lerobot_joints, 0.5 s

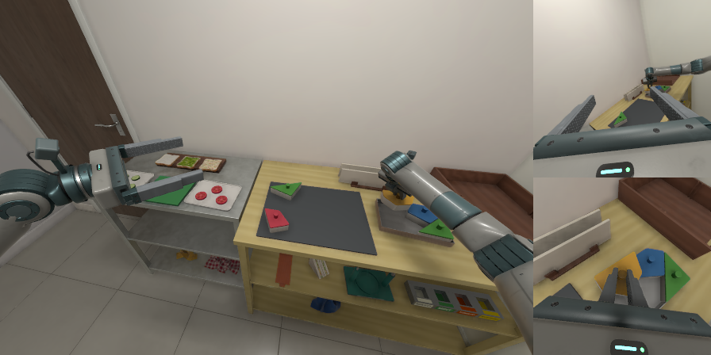R joints 59 39 -53 73 -155 91 79, 788 -505 106, 34 -51 -79, -84 -55 0, 20. L joints 12 63 8 142 -95 37 -5, 505 220 431, 63 -77 -7, -77 -62 -13, 128. Torso joints 790. Camera 142 7 668, 79 6 -61, 8 -100 0
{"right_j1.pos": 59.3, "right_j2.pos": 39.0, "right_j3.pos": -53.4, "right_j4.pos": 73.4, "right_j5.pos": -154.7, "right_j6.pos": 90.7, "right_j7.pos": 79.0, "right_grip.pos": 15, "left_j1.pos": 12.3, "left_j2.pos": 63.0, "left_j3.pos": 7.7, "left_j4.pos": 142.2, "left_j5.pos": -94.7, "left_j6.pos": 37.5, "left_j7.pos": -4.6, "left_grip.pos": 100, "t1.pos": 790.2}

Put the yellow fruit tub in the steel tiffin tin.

{"right_j1.pos": 60.8, "right_j2.pos": 40.0, "right_j3.pos": -59.4, "right_j4.pos": 73.1, "right_j5.pos": -152.2, "right_j6.pos": 88.4, "right_j7.pos": 82.5, "right_grip.pos": 0, "left_j1.pos": 12.2, "left_j2.pos": 63.0, "left_j3.pos": 7.8, "left_j4.pos": 142.2, "left_j5.pos": -94.7, "left_j6.pos": 37.5, "left_j7.pos": -4.6, "left_grip.pos": 100, "t1.pos": 790.4}
